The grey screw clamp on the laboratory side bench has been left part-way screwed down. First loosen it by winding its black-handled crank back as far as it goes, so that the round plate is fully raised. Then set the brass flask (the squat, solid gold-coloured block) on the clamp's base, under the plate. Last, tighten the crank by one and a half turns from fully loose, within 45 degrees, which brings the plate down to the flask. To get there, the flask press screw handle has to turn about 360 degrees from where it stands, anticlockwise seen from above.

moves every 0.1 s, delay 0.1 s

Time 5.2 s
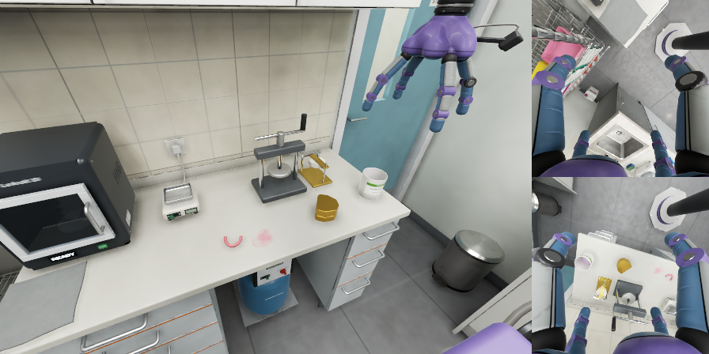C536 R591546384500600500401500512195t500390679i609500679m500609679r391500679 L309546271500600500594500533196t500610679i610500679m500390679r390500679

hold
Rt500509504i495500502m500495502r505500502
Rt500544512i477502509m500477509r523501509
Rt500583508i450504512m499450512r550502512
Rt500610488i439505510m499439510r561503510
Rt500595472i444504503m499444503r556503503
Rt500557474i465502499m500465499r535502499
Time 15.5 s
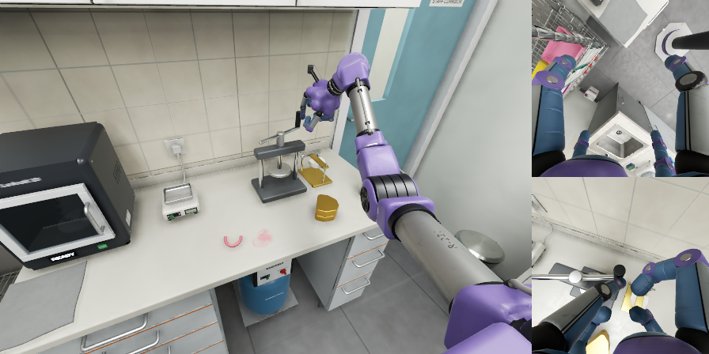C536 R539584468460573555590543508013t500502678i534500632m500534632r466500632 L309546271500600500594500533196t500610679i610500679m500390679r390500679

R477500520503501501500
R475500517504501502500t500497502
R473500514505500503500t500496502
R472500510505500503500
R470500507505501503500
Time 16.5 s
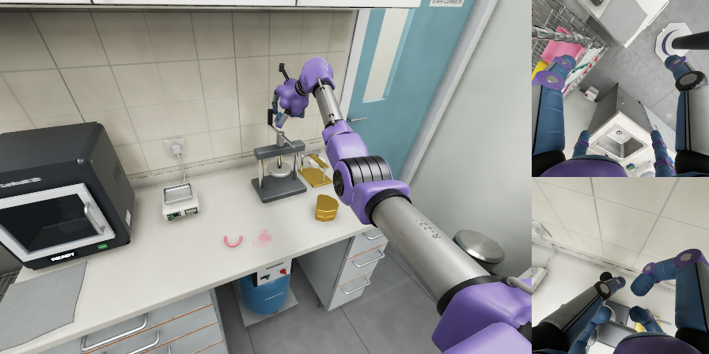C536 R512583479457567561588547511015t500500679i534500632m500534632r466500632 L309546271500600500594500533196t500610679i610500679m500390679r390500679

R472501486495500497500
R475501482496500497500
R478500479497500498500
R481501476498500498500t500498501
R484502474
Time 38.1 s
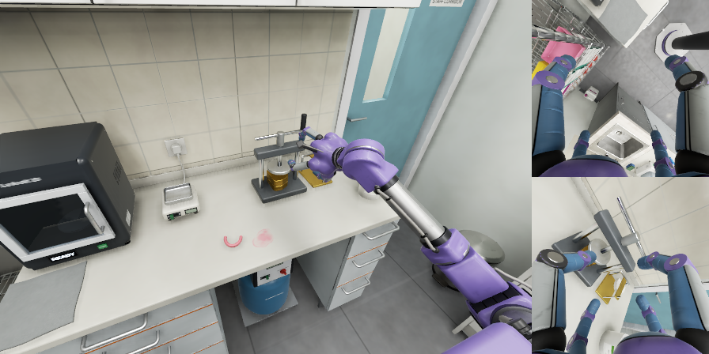C536 R540596419471544585587475542110t500430679i554500679m500559679r426500679 L309546271500600500594500533196t500610679i610500679m500390679r390500679

R506468525486506510500
R500474533487506509500
R496477539488506509500
R495478543488506510500
R495478545488507510500
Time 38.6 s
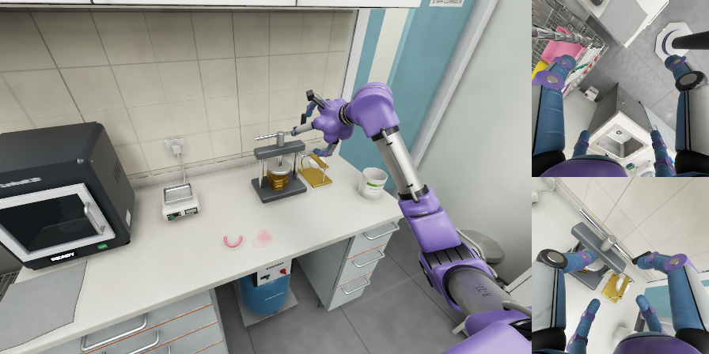C536 R542580432470558576593503536110t500430679i554500679m500559679r426500679 L309546271500600500594500533196t500610679i610500679m500390679r390500679

R494479547488507510500
R493480546488507509500
R494482543489507509500
R494486540489506509500
R493492537490506508500
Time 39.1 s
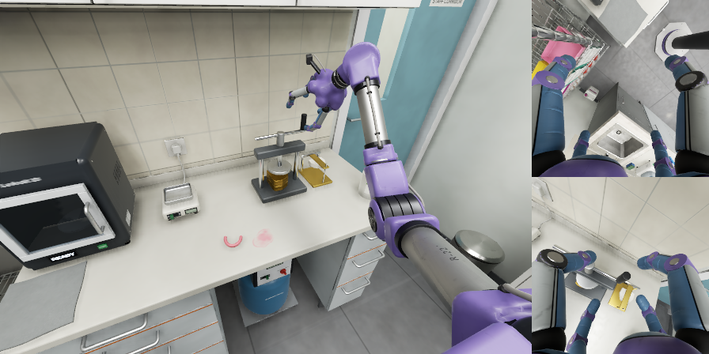C536 R540569455465568564594527522110t500430679i554500679m500559679r426500679 L309546271500600500594500533196t500610679i610500679m500390679r390500679

R492497534491506507500
R492502527493505506500
R493504520495504505500
R496505512
hold
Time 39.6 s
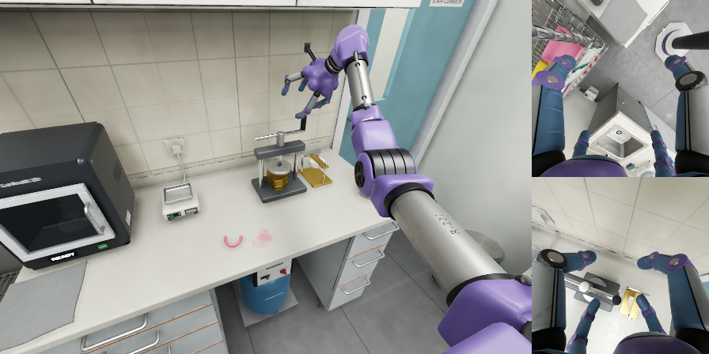C536 R536568470459573555590543509110t500430679i554500679m500559679r426500679 L309546271500600500594500533196t500610679i610500679m500390679r390500679

hold
R500501501
Rt500501500
Rt500506503i498501503m500497503r505500503
Rt500536505i495502507m500490507r515501508
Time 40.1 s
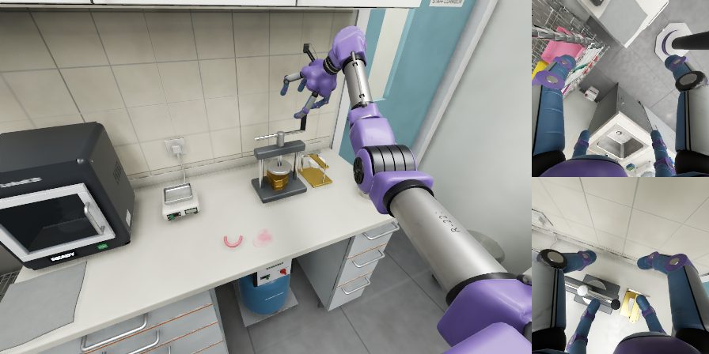C536 R535568472460573555590543508109t500430679i554500679m500559679r426500679 L309546271500600500594500533196t500610679i610500679m500390679r390500679

Rt500564499i489504510m499479510r531502511
Rt500582483i479505508m499478508r540503507
Rt500564477i483504504m499480504r527502504
Ri488502501
Rt500513491i496500500
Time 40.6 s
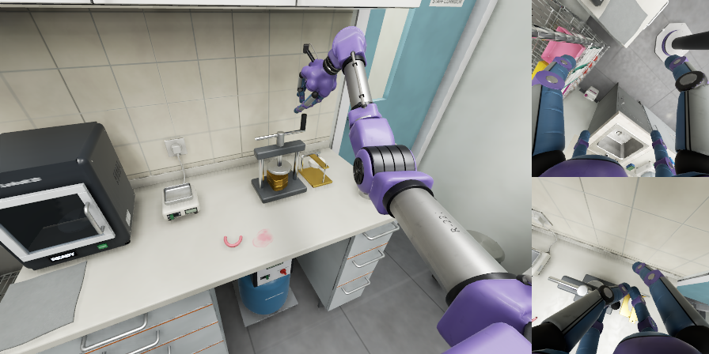C536 R535568472460573556590543508000t500519667i538505690m499538690r461503690 L309546271500600500594500533196t500610679i610500679m500390679r390500679

Rt500501500i497499497m500494496r504500497
Rt500491507i492497484m501492484r509499483
Rt500485511i493496462m501493462r506498460
Rt500476515i502496450m501503452r501497449
Rt500481512i505497459m501504459r492498463
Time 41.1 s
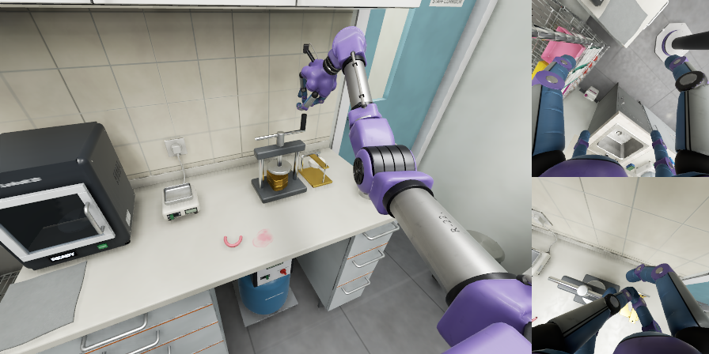C536 R535568472460573556590543508000t500524664i523502665m499533673r476502664 L309546271500600500594500533196t500610679i610500679m500390679r390500679

Rt500477513i509499481m501494467
Rt500494502m500505492r492500497
Rt500496501i505500496m500504496r496500496
R500501500t500499501m500503496r498500495
R500509500
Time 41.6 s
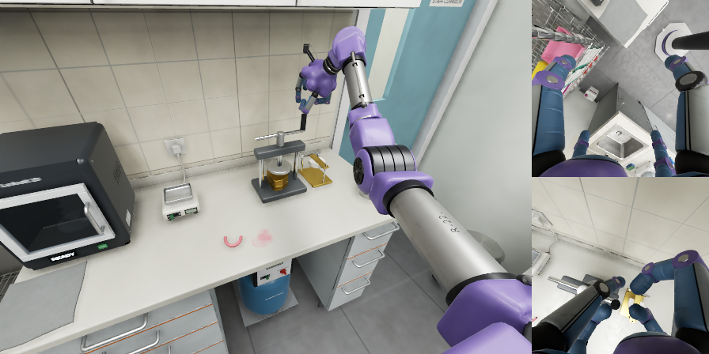C536 R535568472460573556590543508015t500499679i533500634m500534635r466500635 L309546271500600500594500533196t500610679i610500679m500390679r390500679

R500518500
R500524500
R500524500
R500524500
R501522500
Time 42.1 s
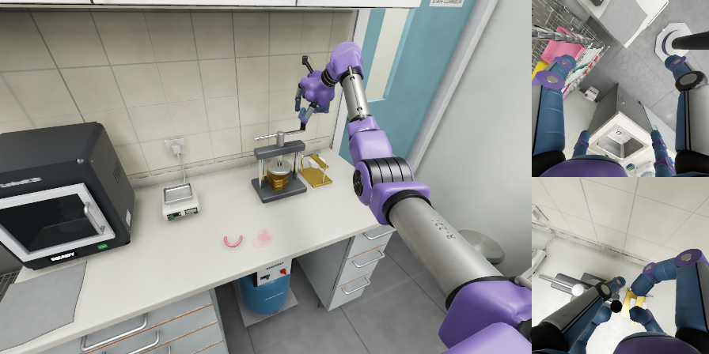C536 R535578472460573556590543508015t500500679i534500632m500534632r466500632 L309546271500600500594500533196t500610679i610500679m500390679r390500679

R504514496
R508505491
R512502486
R512500481
R512500475
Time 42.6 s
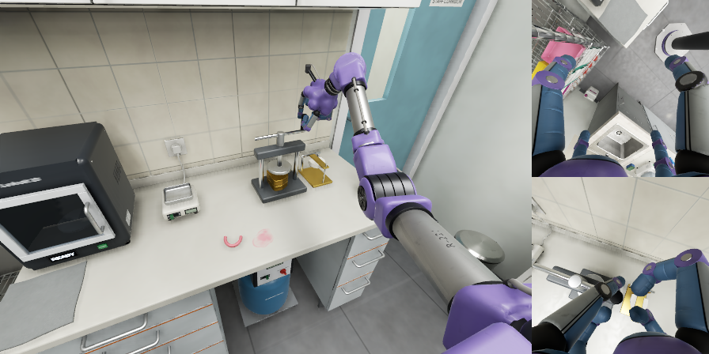C536 R539583467460573556590543508016t500499679i534500632m500534632r466500632 L309546271500600500594500533196t500610679i610500679m500390679r390500679

R512500469499500500500
R508501466
R503501465t500503498
R497502465t500504498
R492502465t500504498
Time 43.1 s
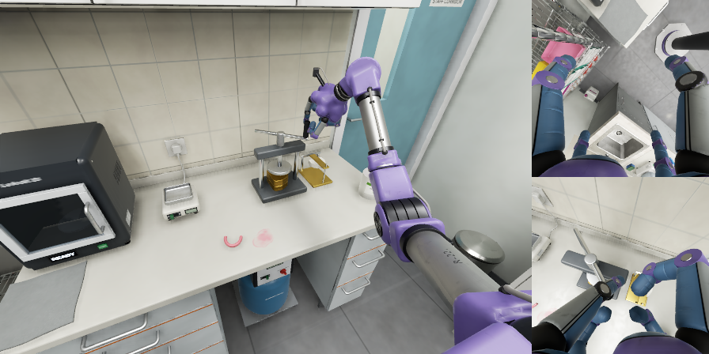C536 R542583450461573557590543507016t500499679i534500632m500534632r466500632 L309546271500600500594500533196t500610679i610500679m500390679r390500679

R486501467t500503498
R481501470
R476501474
R472501477
R469500482
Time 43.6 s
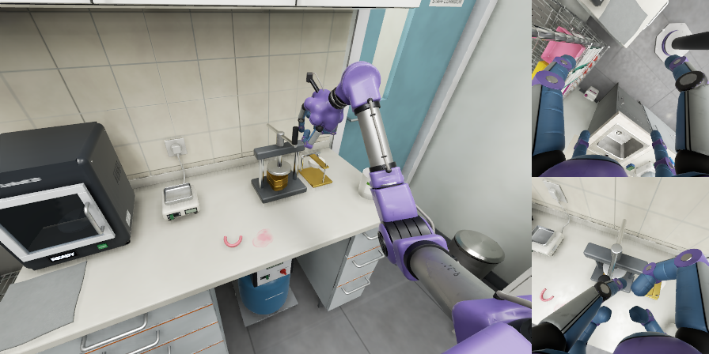C536 R532583435461573556590543507012t500503677i534500632m500534632r466500632 L309546271500600500594500533196t500610679i610500679m500390679r390500679

R467500486t500498501
R465500491
R464500496t500497502
R464500502
R465500506
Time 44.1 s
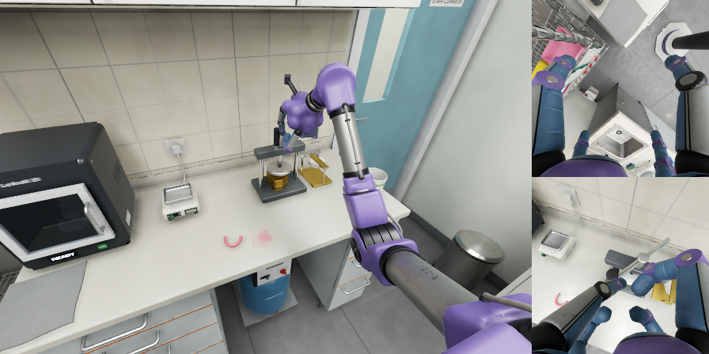C536 R515583430460573555590543508012t500502677i534500632m500534632r466500632 L309546271500600500594500533196t500610679i610500679m500390679r390500679

R466500512t500496502
R468500516
R471500521t500495503
R474499525
R479499529
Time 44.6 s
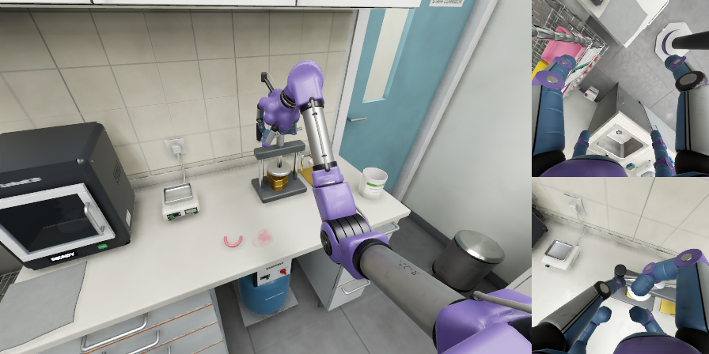C536 R498584438460574555590543508014t500500678i534500632m500534632r466500632 L309546271500600500594500533196t500610679i610500679m500390679r390500679

R483500531t500497502
R489500534
R494500536
R500499537
R505500536
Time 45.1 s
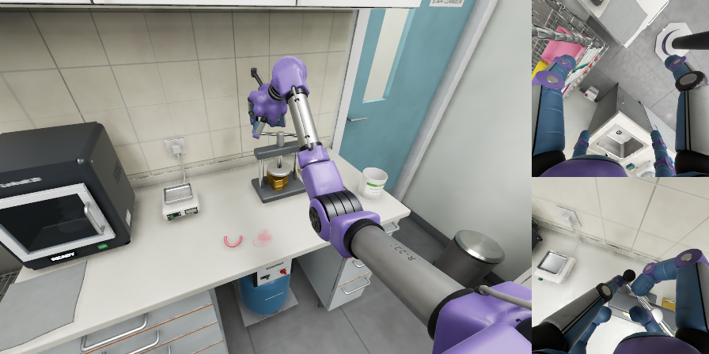C536 R491584455460574554590543508017t500497681i534500632m500534632r466500632 L309546271500600500594500533196t500610679i610500679m500390679r390500679

R511500535t500500499
R515500533t500501499
R513499522
hold
Rt500502499
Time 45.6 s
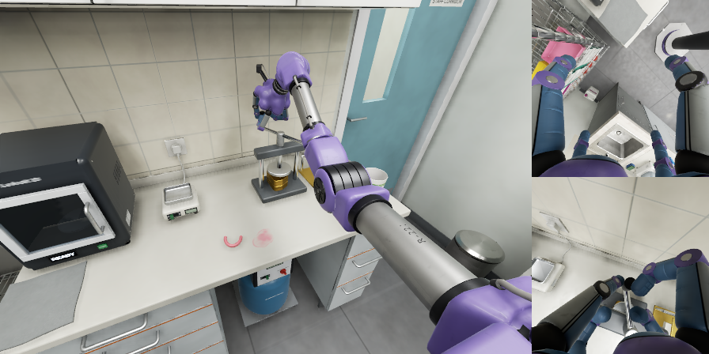C536 R496584469460574554590543508018t500497680i534500632m500534632r466500632 L309546271500600500594500533196t500610679i610500679m500390679r390500679

hold
R503500503t500503498
R510500511501500501500t500504498
R520500520502500502500
R528500522504500503500t500504498
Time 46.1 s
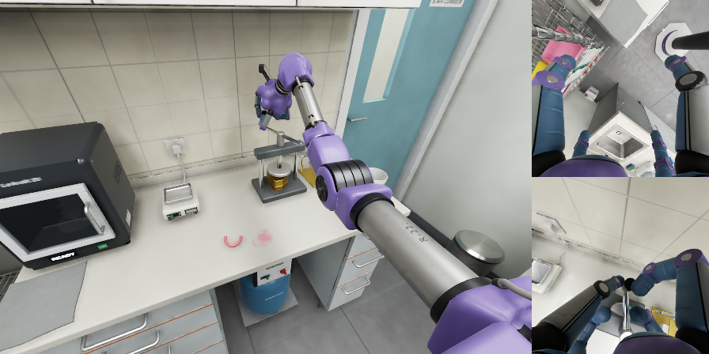C536 R498583472460573556590544508017t500498680i534500632m500534632r466500632 L309546271500600500594500533196t500610679i610500679m500390679r390500679

R532500519506500503500
R534500514505500503500t500503498
R536500510503501502500t500503498
R537500505
R536500500499500499500
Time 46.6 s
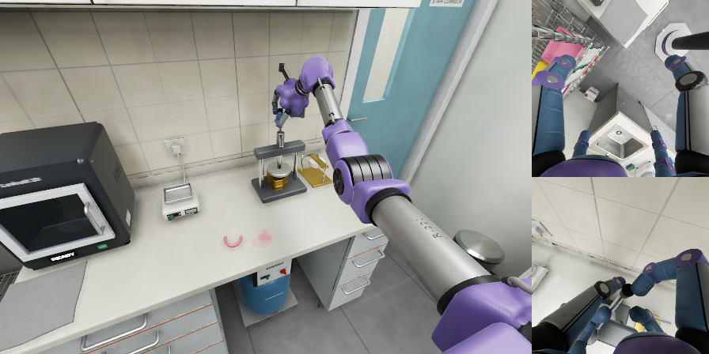C536 R515583480457567560588547511014t500500678i534500632m500534632r466500632 L309546271500600500594500533196t500610679i610500679m500390679r390500679

R535500494496500497500t500502499
R534499490495500497500
R531499485496500497500
R530500480497500498500t500502499
R526501475
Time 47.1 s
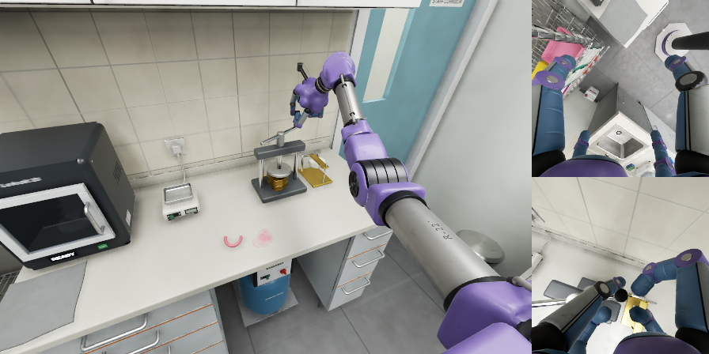C536 R533583474460572557590544508015t500500678i534500632m500534632r466500632 L309546271500600500594500533196t500610679i610500679m500390679r390500679

R522501472
R517501469t500502499
R513501467
R508502465
R503502464498499500500
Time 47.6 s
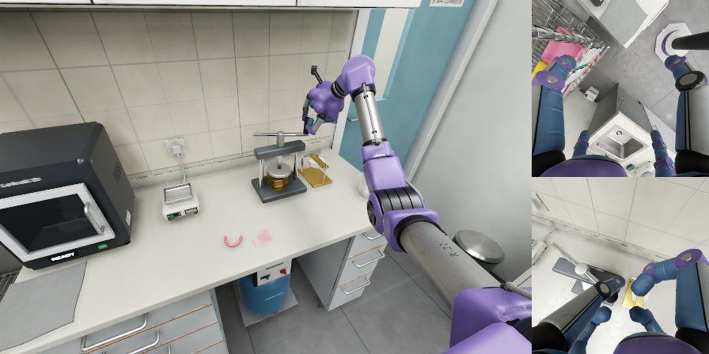C536 R542583459461572557590543508015t500500679i534500632m500534632r466500632 L309546271500600500594500533196t500610679i610500679m500390679r390500679

R497502464
R491502465
R486502467
R482502469
R477502473499499500500
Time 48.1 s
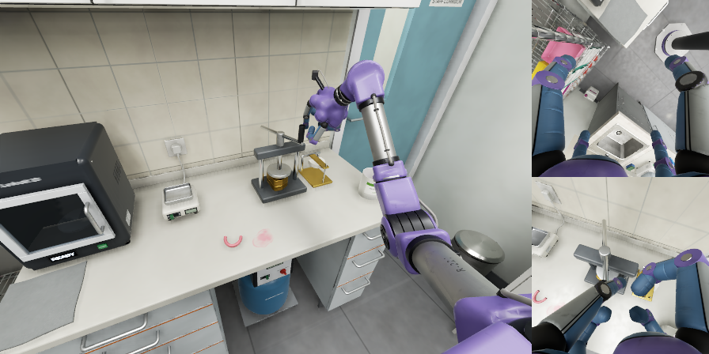C536 R538583441461573556590543507013t500502677i534500632m500534632r466500632 L309546271500600500594500533196t500610679i610500679m500390679r390500679

R472501476t500499501
R469500481
R467500485t500498502
R465501490t500497501
R464500495t500498501
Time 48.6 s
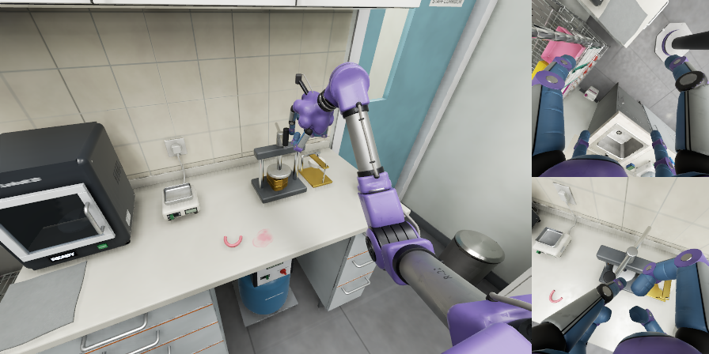C536 R523583430460573556590543508013t500502678i534500632m500534632r466500632 L309546271500600500594500533196t500610679i610500679m500390679r390500679

R464500501t500502499
R464500506t500496502
R465500511t500497501
R467500515t500491504
R474499516t500495502
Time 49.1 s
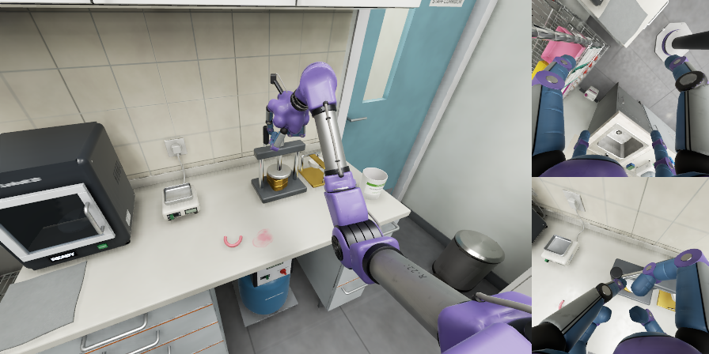C536 R505584433460573555590543508012t500503677i534500632m500534632r466500632 L309546271500600500594500533196t500610679i610500679m500390679r390500679

R480499516t500495503
R487500515
R491500512
R495500507
hold
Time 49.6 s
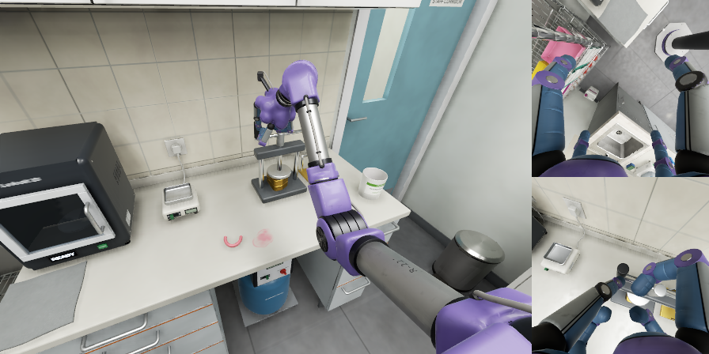C536 R497584440460573555590543508016t500499679i534500632m500534632r466500632 L309546271500600500594500533196t500610679i610500679m500390679r390500679

hold
hold
R504496492501499500500
R507492483503499499500
R511488475505497498500t500501499
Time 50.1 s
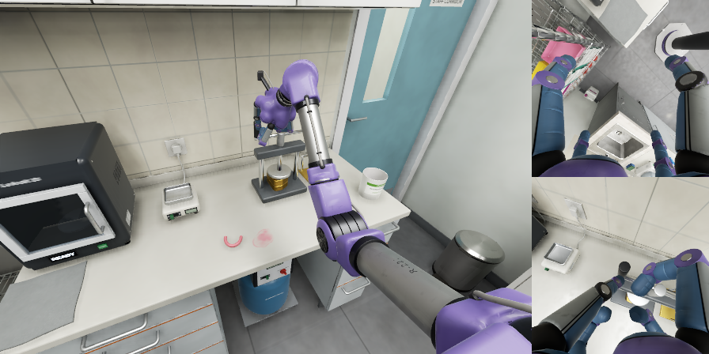C536 R497582438460573556590543509017t500497680i534500632m500534632r466500632 L309546271500600500594500533196t500610679i610500679m500390679r390500679

R512486470507495497500t500502498
R519484467510492496500
R527485467513491495500
R534490474513490495500t500501500
R537496481512491495500
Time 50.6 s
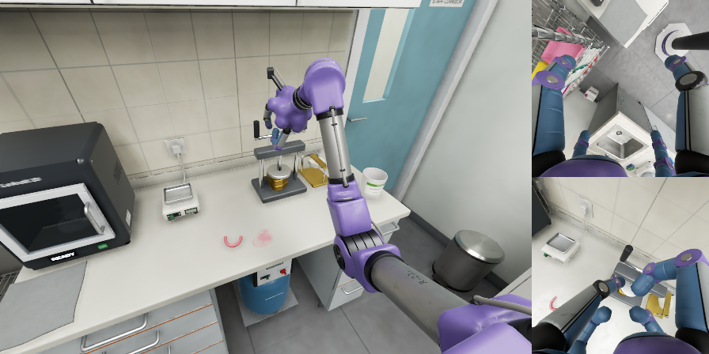C536 R507574423458564564591533526015t500499678i534500632m500534632r466500632 L309546271500600500594500533196t500610679i610500679m500390679r390500679

R536500487511491496500
R533501490509492497500
R530502492508493497500
R528502493508494497500
R525501493508494497500
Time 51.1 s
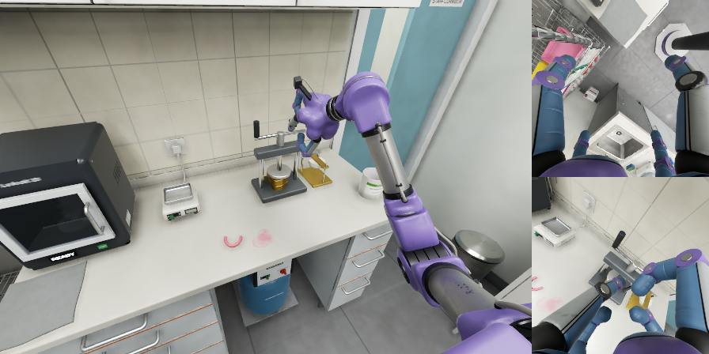C536 R524574416454555569588520543014t500500679i534500632m500534632r466500632 L309546271500600500594500533196t500610679i610500679m500390679r390500679

R522500494507495498500
R521501495506495498500
R519501496505495499500
R516500496504496499500
R514500497504497499500
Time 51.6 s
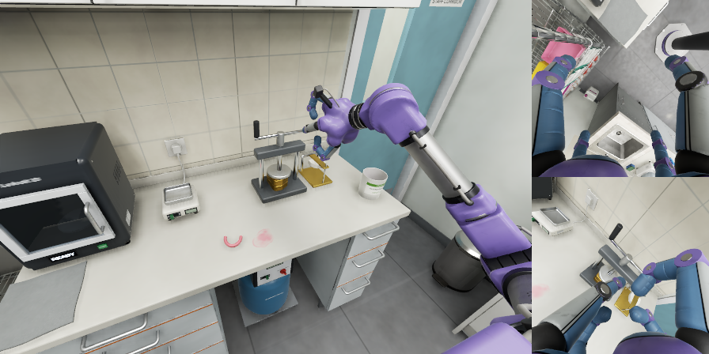C536 R535574413450549571585511552014t500500679i534500632m500534632r466500632 L309546271500600500594500533196t500610679i610500679m500390679r390500679

R511500497503498499500
R506500498502498500500
hold
hold
hold
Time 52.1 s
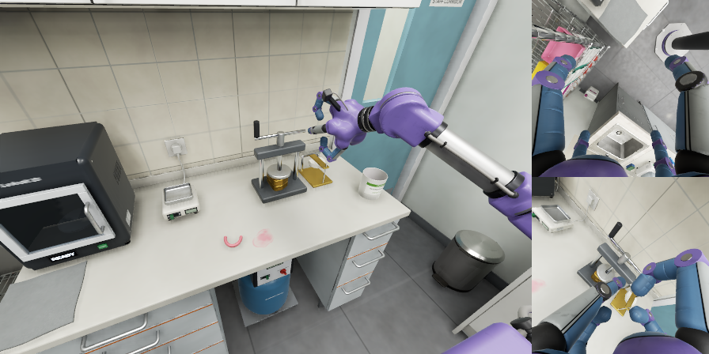C536 R538574412448547572583508555014t500500679i534500632m500534632r466500632 L309546271500600500594500533196t500610679i610500679m500390679r390500679

Rt500497502i500500503m500500503r499500503
Rt500474509i508500520m500508520r492500520
Rt500436512i533500542m500533542r467500542
Rt500410503i562500543m500562543r438500543
Rt500415491i562500527m500562527r438500527
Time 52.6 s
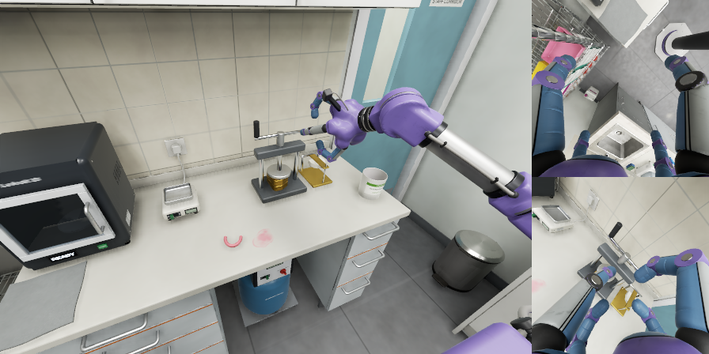C536 R538574412448547572583508555072t500460690i551500663m500551663r449500663 L309546271500600500594500533196t500610679i610500679m500390679r390500679

Ri541500508r459500508
Rm500516500
Ri510500499m500510499r490500499
hold
hold
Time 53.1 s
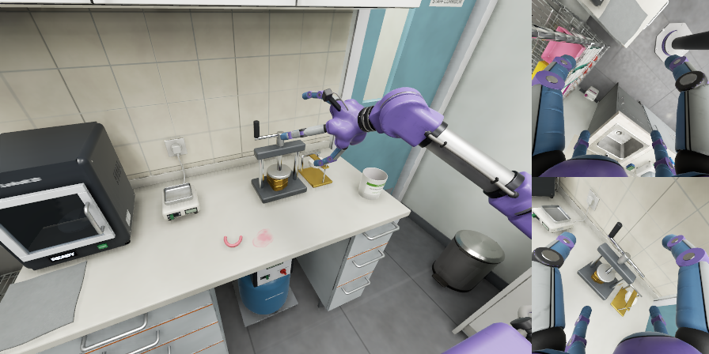C536 R538574412448547572583508555195t500390679i607500679m500607679r393500679 L309546271500600500594500533196t500610679i610500679m500390679r390500679

hold
hold
hold
hold
hold
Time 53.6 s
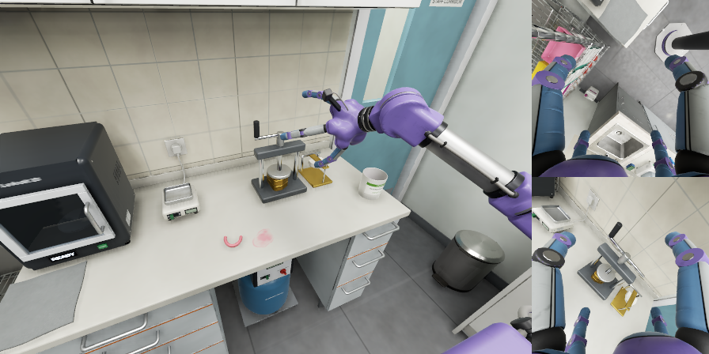C536 R538574412448547572583508555195t500390679i610500679m500610679r390500679 L309546271500600500594500533196t500610679i610500679m500390679r390500679

hold
hold
hold
hold
hold
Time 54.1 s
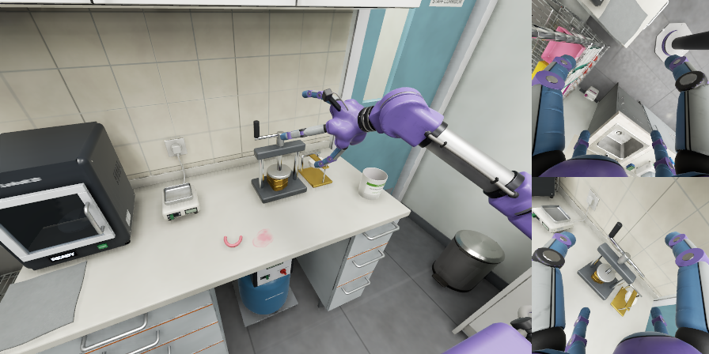C536 R538574412448547572583508555195t500390679i610500679m500610679r390500679 L309546271500600500594500533196t500610679i610500679m500390679r390500679

done
